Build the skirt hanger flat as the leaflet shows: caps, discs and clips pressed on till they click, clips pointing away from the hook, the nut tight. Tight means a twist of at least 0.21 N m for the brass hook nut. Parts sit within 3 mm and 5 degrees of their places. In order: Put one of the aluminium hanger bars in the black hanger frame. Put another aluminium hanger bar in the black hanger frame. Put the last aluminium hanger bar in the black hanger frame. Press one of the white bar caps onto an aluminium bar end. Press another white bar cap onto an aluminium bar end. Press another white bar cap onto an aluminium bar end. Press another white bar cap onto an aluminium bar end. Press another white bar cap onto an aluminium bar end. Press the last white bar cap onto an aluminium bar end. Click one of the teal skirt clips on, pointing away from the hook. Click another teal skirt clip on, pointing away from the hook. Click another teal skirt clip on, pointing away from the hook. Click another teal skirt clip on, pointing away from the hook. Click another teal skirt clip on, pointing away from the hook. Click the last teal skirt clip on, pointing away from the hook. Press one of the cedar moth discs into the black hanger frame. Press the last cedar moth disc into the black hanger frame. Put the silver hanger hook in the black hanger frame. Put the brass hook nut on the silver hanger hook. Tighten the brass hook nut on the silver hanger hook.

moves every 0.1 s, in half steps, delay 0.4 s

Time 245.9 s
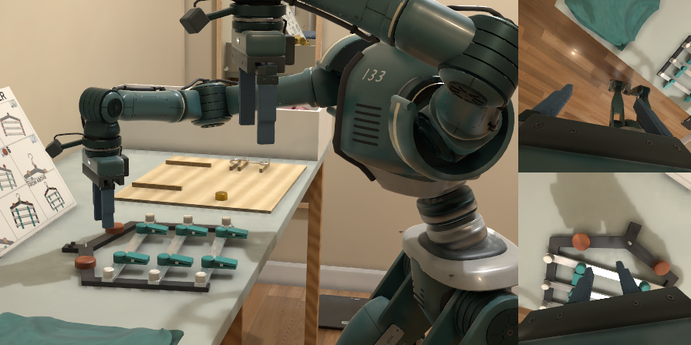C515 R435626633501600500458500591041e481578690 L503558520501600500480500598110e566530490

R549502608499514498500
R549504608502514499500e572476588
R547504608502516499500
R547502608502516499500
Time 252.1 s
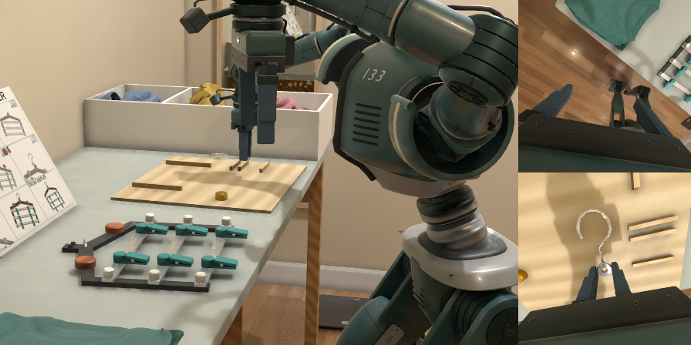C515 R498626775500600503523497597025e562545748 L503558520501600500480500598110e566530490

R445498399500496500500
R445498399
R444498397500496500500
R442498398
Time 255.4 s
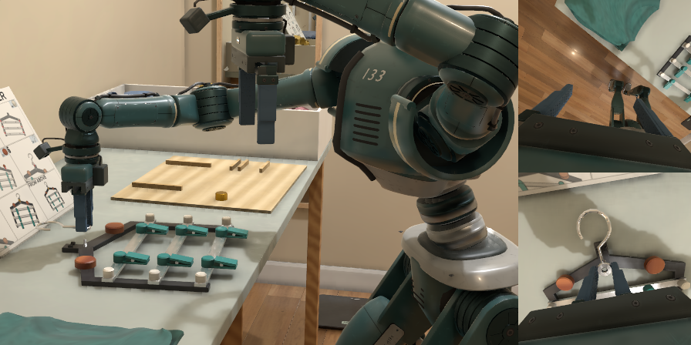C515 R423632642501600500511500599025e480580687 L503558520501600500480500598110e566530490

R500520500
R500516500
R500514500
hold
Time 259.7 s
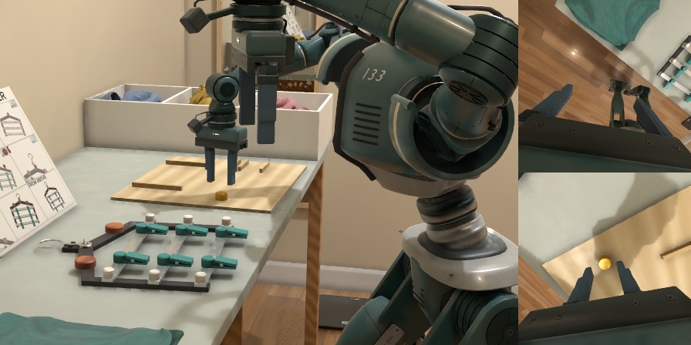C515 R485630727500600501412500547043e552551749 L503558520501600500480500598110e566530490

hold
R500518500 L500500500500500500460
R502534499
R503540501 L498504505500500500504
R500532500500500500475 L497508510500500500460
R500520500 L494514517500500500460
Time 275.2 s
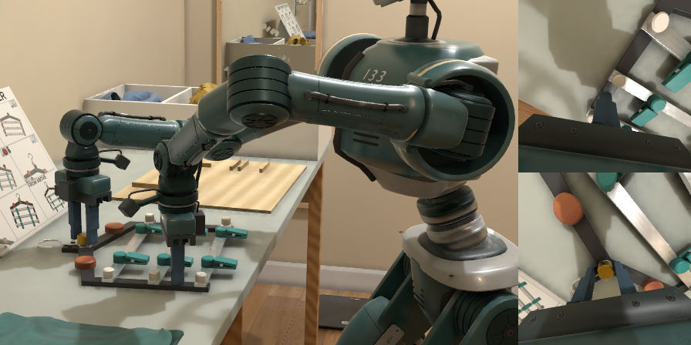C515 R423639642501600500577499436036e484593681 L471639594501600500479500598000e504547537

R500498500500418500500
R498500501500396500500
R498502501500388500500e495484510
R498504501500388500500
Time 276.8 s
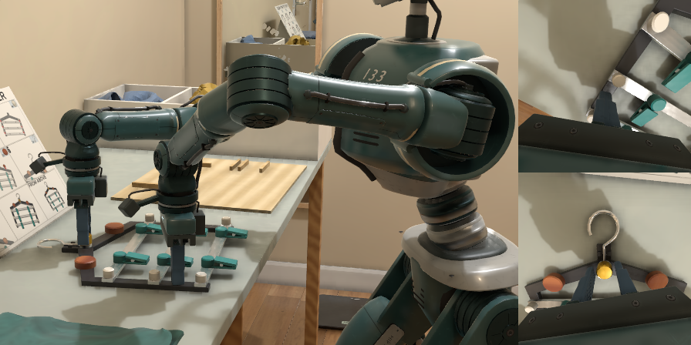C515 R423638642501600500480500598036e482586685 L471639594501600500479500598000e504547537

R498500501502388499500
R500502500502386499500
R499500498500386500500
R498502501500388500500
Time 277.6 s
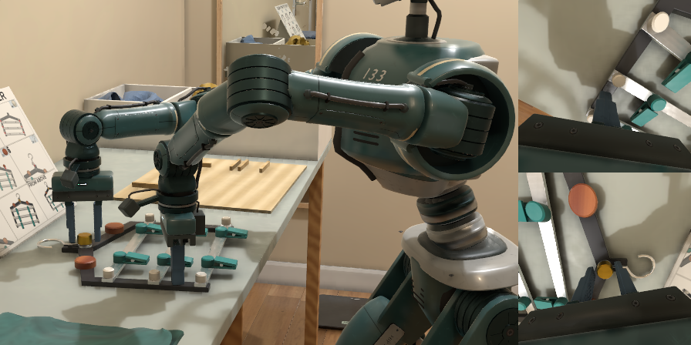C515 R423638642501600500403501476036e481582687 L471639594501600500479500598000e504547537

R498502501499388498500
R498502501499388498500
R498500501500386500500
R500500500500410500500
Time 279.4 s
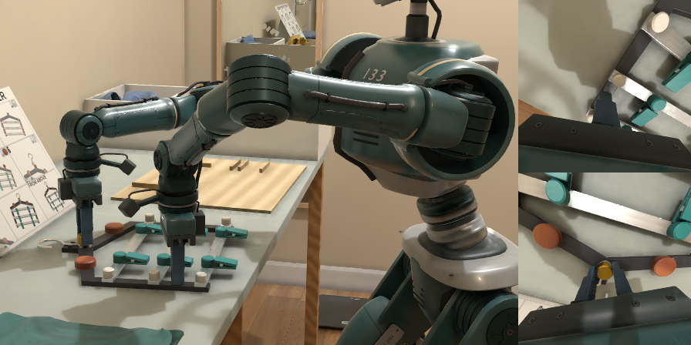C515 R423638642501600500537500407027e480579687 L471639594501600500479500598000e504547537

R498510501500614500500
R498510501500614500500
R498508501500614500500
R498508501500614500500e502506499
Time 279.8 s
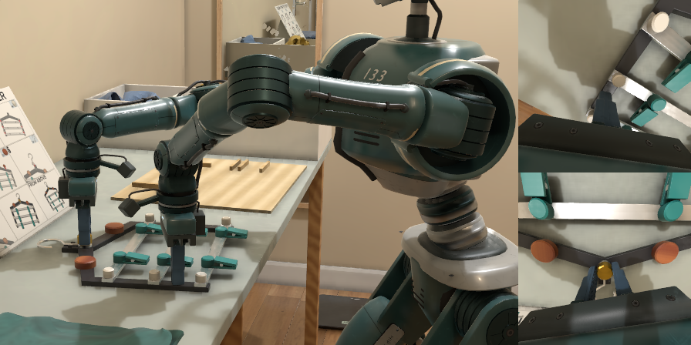C515 R423638642501600500504500400027e480579687 L471639594500600500479500598000e504547537

R499508503500614500500e500504500
R499508503500614500500
R499508503500614500500
R499508503500614500500
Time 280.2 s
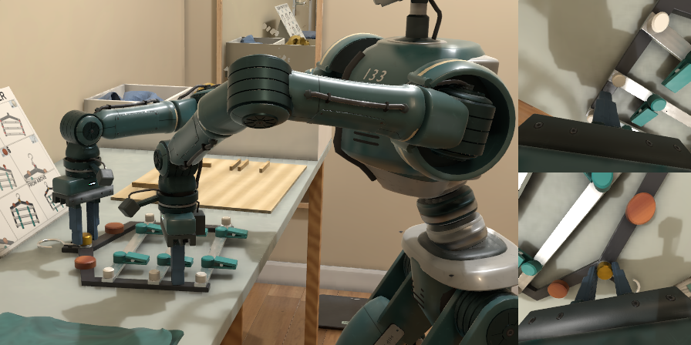C515 R423639642501600500431501428027e481581687 L471639594500600500479500598000e504547537

R499508503499614498500
R499508503499614498500
R499508503500614500500e502508499
R501508502500614500500e502508499
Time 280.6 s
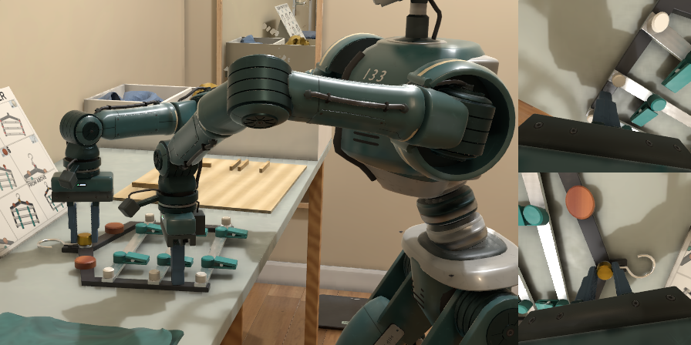C515 R423639642501600500400501500027e481582687 L471639594500600500479500598000e504547537

R501508502499614498500e504510499
R501506502499614498500e503512497
R501506502499614498500
R501506502499614498500
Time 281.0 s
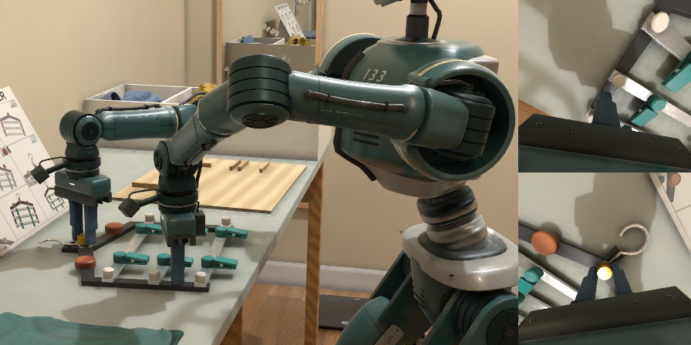C515 R423639642501600500430500572027e481584686 L471639594500600500479500598000e504547537

R500506500499616498500
R500506500499614498500
R500506500500614500500e503508497
R500506500498614501500
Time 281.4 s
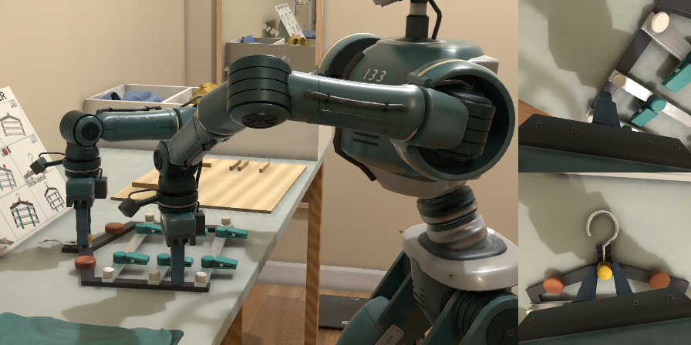C515 R423639642501600501503499600027e482586685 L471639594501600500479500598000e504547537

R500506500498614501500
R499506498498614501500
R497506499500614500500
R497504499500614500500
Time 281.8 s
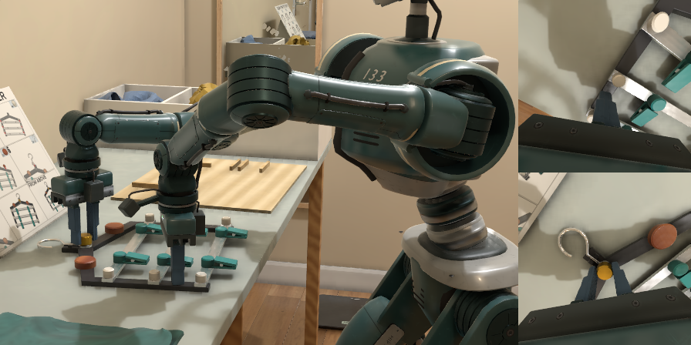C515 R423639642501600501575499566027e482588684 L471639594501600500479500598000e504547537

R497504499498614501500e502510495
R497504499498590501500
R497504499498548501500
hold
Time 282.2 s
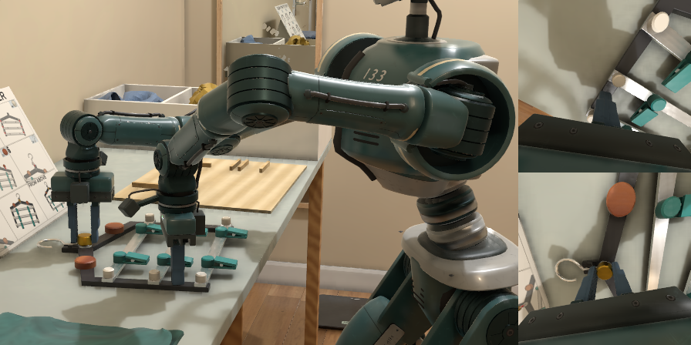C515 R423639642501600501600499502027e483591682 L471639594500600500479500598000e504547537

hold
hold
R496504500500500500510
R496504500500500500509
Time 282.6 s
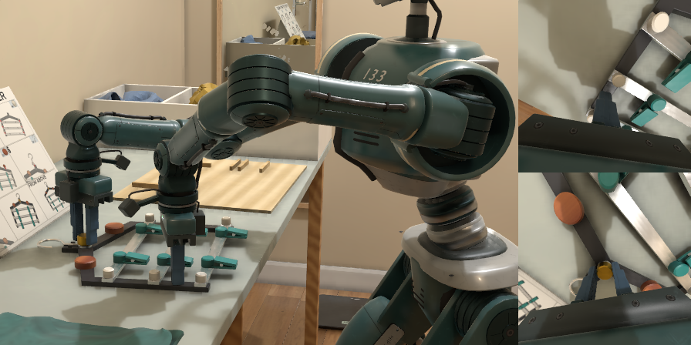C515 R423639642501600501578499437027e484593681 L471639594500600500479500598000e504547537

hold
hold
hold
hold
R499500498500492500500
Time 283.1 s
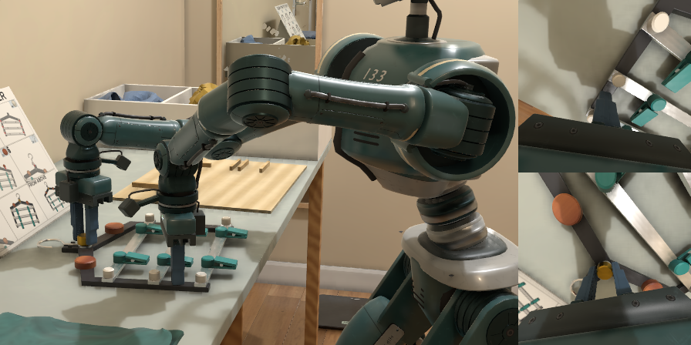C515 R423639642501600501577499436027e484593681 L471639594500600500479500598000e504547537

R499498498500476500500
R499498498500450500500
R500498500500418500500
R500500500500396500500
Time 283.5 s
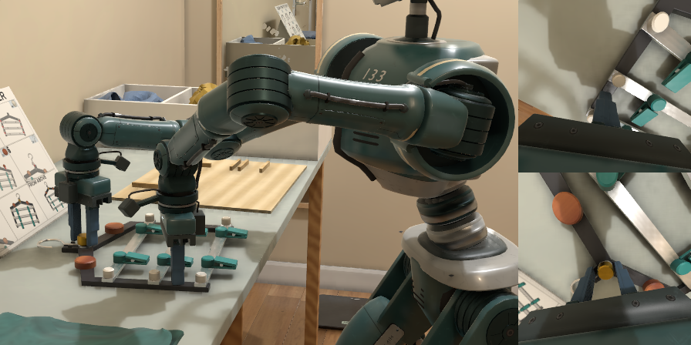C515 R423640642501600501577500436036e484593681 L471639594501600500479500598000e504547537

R498502501500388500500
R498504501500388500500
R498502501500388500500e493482509
R500500500502386499500
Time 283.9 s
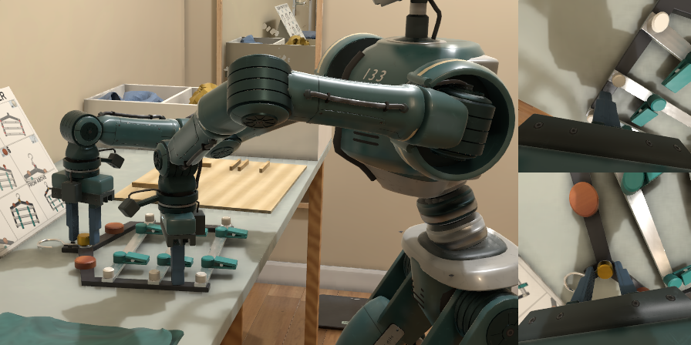C515 R423639642501600501594499466036e484592682 L471639594501600500479500598000e504547537

R500500500502386499500
R500502500499388498500
R498502501499388498500
R498502501500388500500
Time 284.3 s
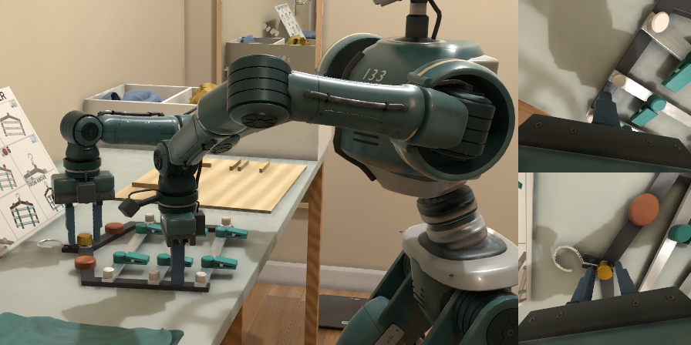C515 R423639642501600500590499544036e483589684 L471639594501600500479500598000e504547537

R499502498500388500500
R500502500500388500500e496486506
R500502500500386500500
R498502501500386500500
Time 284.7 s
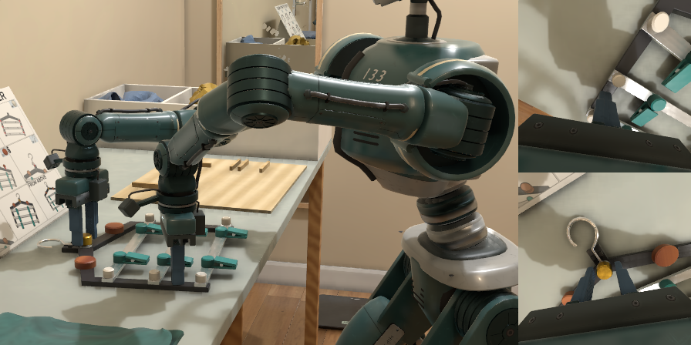C515 R423639642501600500540499592036e482587685 L471639594501600500479500598000e504547537

R498502501500388500500
R498500501500388500500
R500500500500388500500
R500502500500388500500
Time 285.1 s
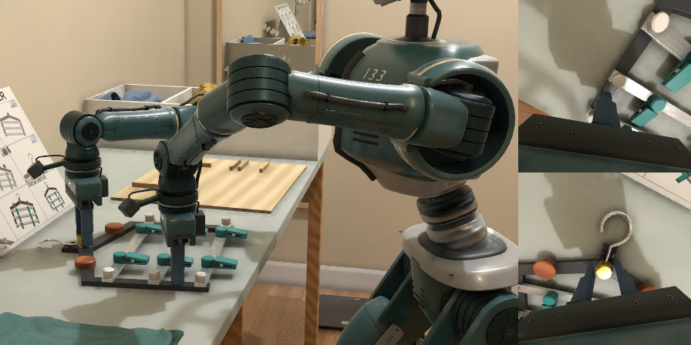C515 R423639642501600500452500588036e481585686 L471639594501600500479500598000e504547537

R500502500500386500500e495486504
R497502499500386500500
R497500499500388500500
R500502500500388500500
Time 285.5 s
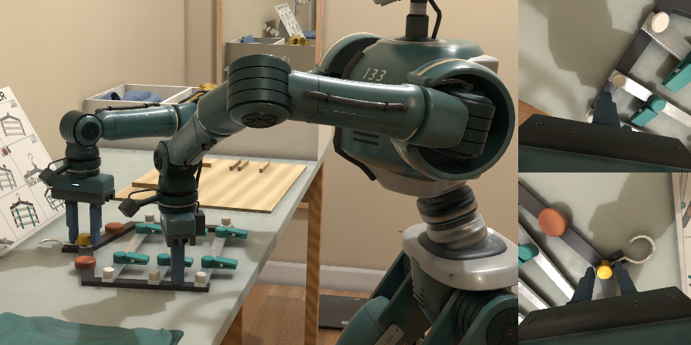C515 R423639642501600500404501527036e481583686 L471639594501600500479500598000e504547537

R500502500500388500500
R500502500500388500500
R497502499500388500500
R498502501500388500500e500488504
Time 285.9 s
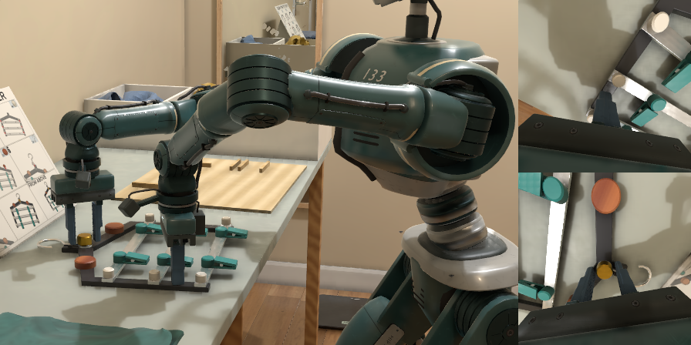C515 R423639642501600500409501458036e481581687 L471639594501600500479500598000e504547537

R498502501500386500500
R500500500500410500500
R500500500500454500500
hold
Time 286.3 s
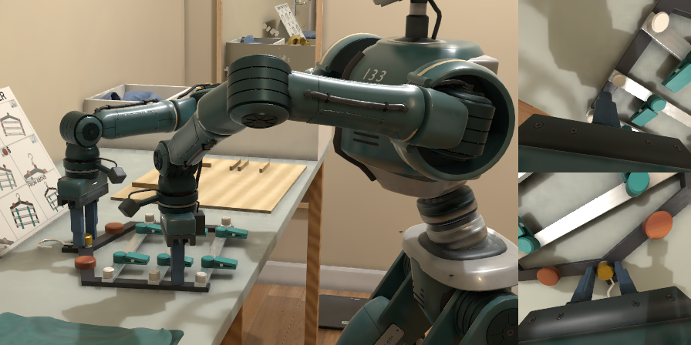C515 R423639642501600500477501403036e480580687 L471639594501600500479500598000e504547537

R498502501
R497502499500500500484
hold
hold
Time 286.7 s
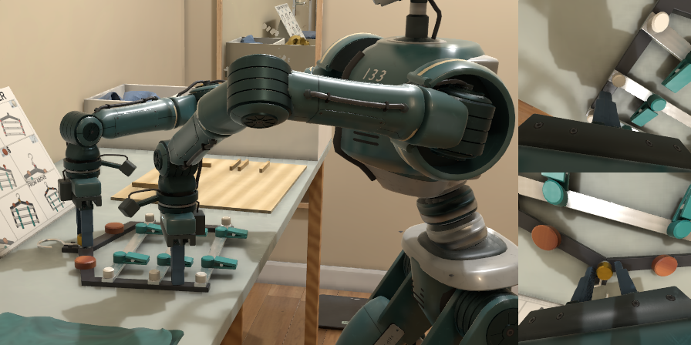C515 R423639642501600500537500407036e480579688 L471639594501600500479500598000e504547537

hold
R498504501500510500500
R498508501500524500500
R498510501500552500490
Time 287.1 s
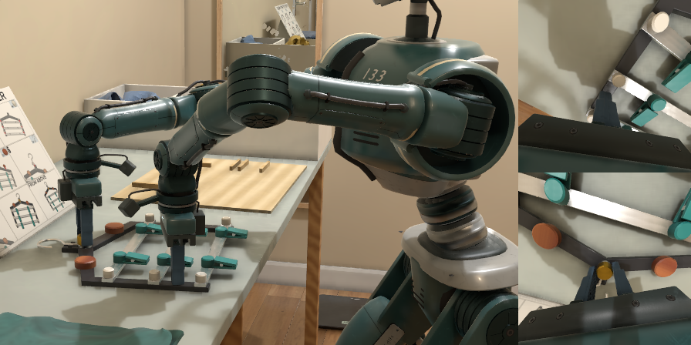C515 R423639642501600500537500407028e480579687 L471639594501600500479500598000e504547537

R498510501500582500500
R498510501500604500500
R498510501500612500500e502506499
R498510501500614500500e503504501
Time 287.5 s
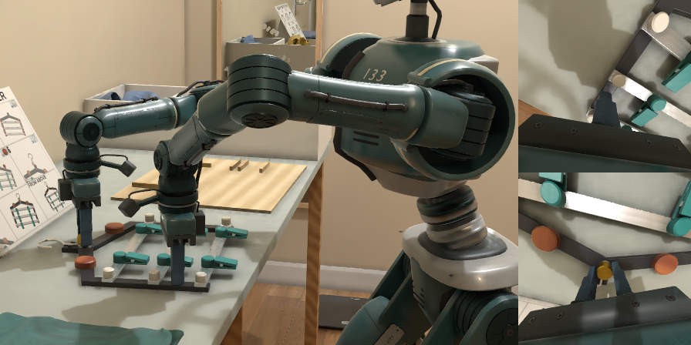C515 R423639642501600500533500406027e480579687 L471639594500600500479500598000e504547537

R498510501500614500500
R498510501500614500500
R498510501500614500500
R498510501500616500500
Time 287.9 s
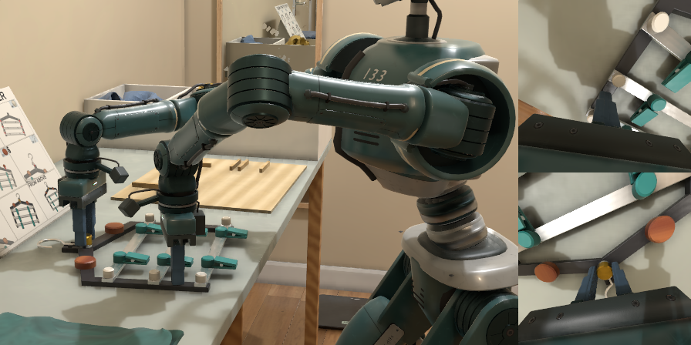C515 R423639642501600501465501406027e480580687 L471639594500600500479500598000e504547537

R499508503498614501500
R499508503498614501500e501508504
R499508503500614500500e503506501
R499508503500614500500e502508499
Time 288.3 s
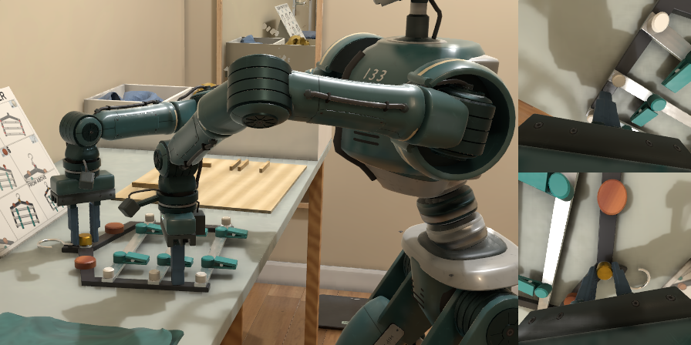C515 R423639642501600501413501451027e481582686 L471639594500600500479500598000e504547537

R499508503500614500500e500512496
R501508502500616500500e501512497
R501508502499616498500
R501508502499614498500
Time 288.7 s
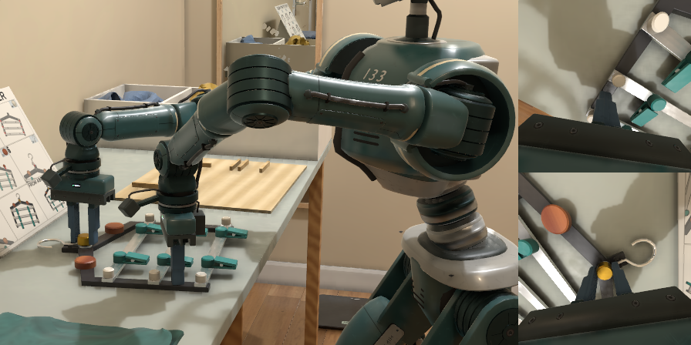C515 R423639642501600500408501539027e481583686 L471639594500600500479500598000e504547537

R500508500499614498500
R500508500499614498500
R500508500499614498500
R500506500499614498500e503510497
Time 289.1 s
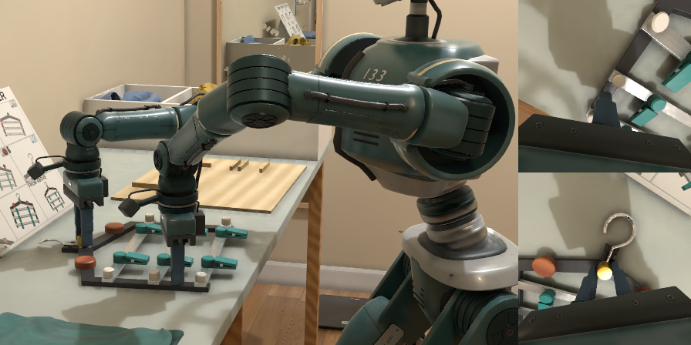C515 R423639642501600500465500594027e482585686 L471639594501600500479500598000e504547537

R500506500497614499500
R500506500498614501500
R498506501500614500500
R497506499500614500500e506512493
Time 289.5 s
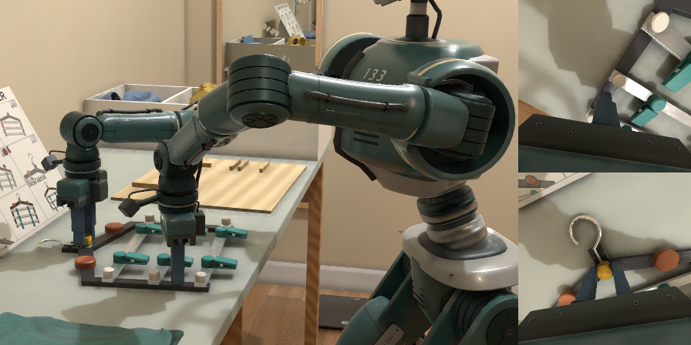C515 R423639642501600501543499590027e482588684 L471639594500600500479500598000e504547537

R497506499500614500500
R497506499500614500500
R497506499498616501500
R497506499498592501500e503510497
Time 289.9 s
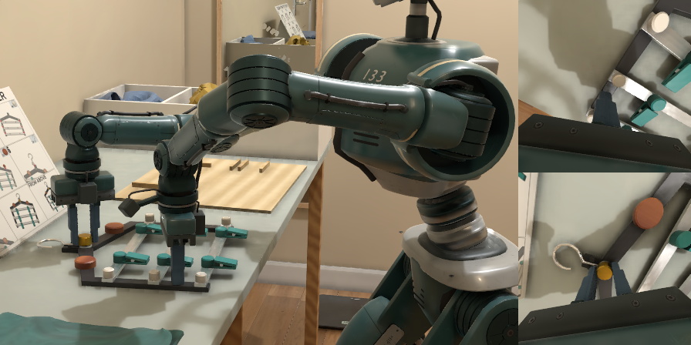C515 R423639642501600501595499532027e483590683 L471639594500600500479500598000e504547537

R497506499500548500500
hold
hold
R496506500500500500510
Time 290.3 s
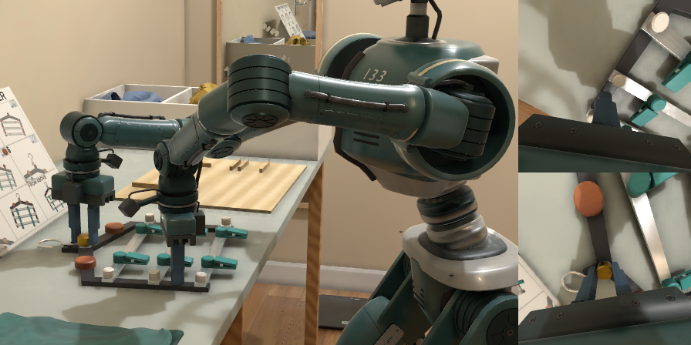C515 R423640642501600501589499454027e484593681 L471639594500600500479500598000e504547537

R496506500500500500509
hold
R500502500
R500500500500498500500
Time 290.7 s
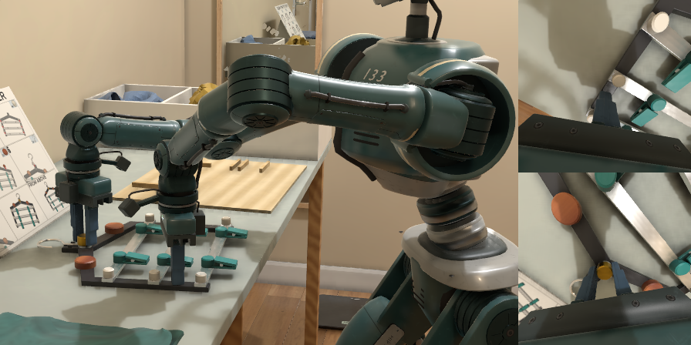C515 R423640642501600500577499436027e484593681 L471639594500600500479500598000e504547537

R500498500500486500500
R500496500500466500500
R498498501500432500500
R498500501500404500500
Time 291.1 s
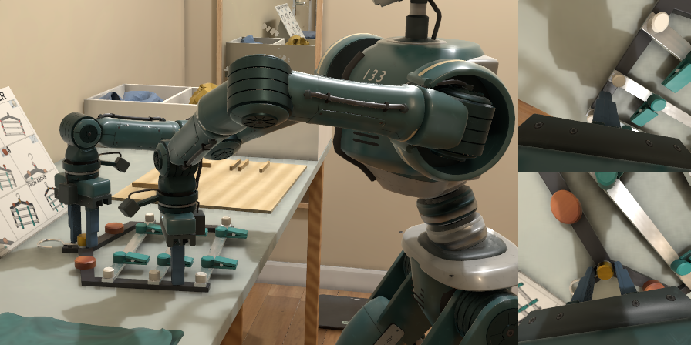C515 R423640642501600500577499437036e484593681 L471639594501600500479500598000e504547537

R500502500500390500500
R500502500500388500500
R498502501500388500500
R498502501502388499500e495480508
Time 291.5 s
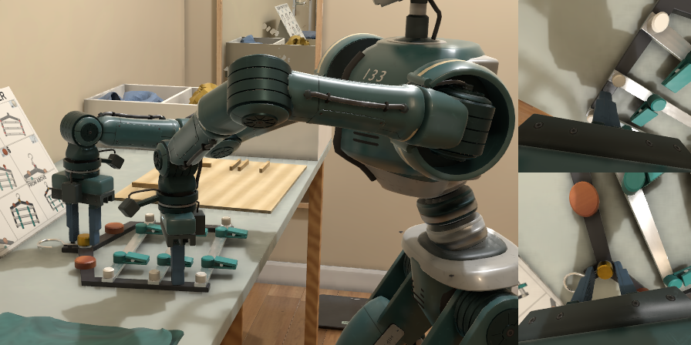C515 R423639642501600500594499466036e484592682 L471639594501600500479500598000e504547537

R500502500502388499500
R500502500500388500500
R500502500500386500500
R497502499500386500500
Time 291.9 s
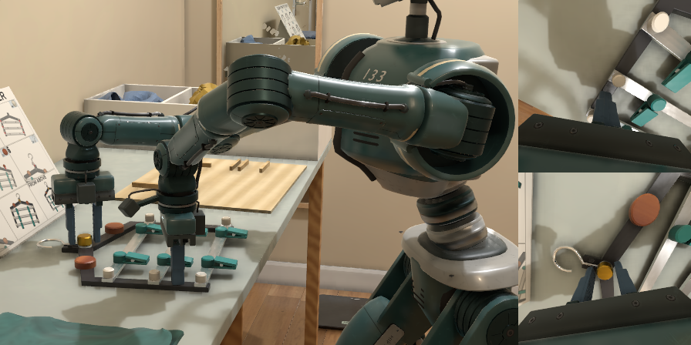C515 R423639642501600500590499544036e483590683 L471639594501600500479500598000e504547537

R499502498499388498500
R500500500500388500500
R500500500500388500500
R498502501500386500500e495484504
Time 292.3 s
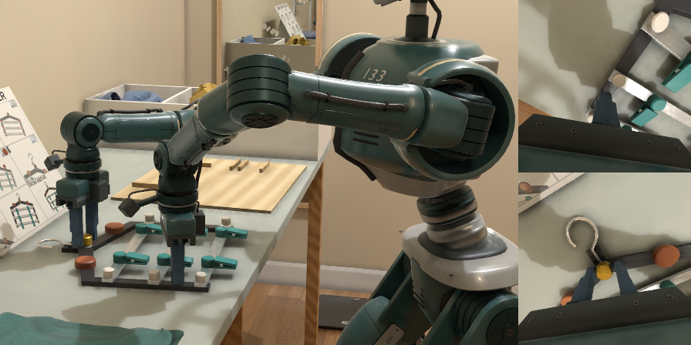C515 R423639642501600500530499595036e482587685 L471639594501600500479500598000e504547537

R498502501502388499500
R498502501500388500500
R500502500500388500500
R498502501500388500500
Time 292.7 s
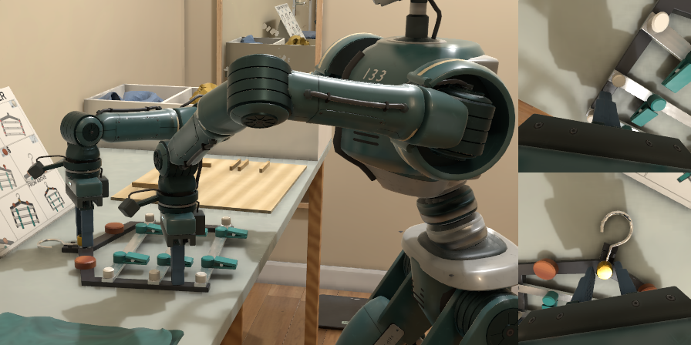C515 R423639642501600500453500588036e482586686 L471639594501600500479500598000e504547537

R499500498500386500500
R500502500500386500500
R498502501500386500500
R498502501500388500500e498486505
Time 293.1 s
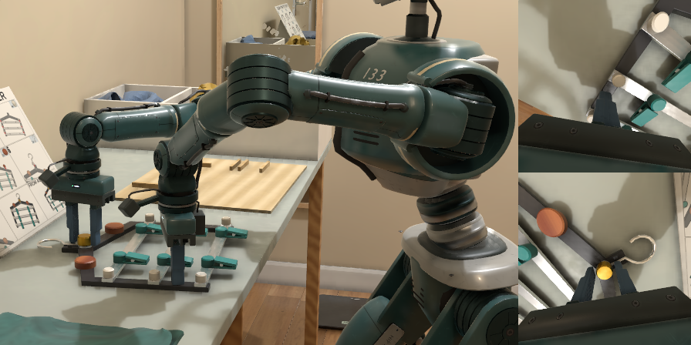C515 R423639642501600500404501527036e481583686 L471639594501600500479500598000e504547537

R499500498500388500500
R500500500500388500500
R500502500500388500500
R498502501500386500500
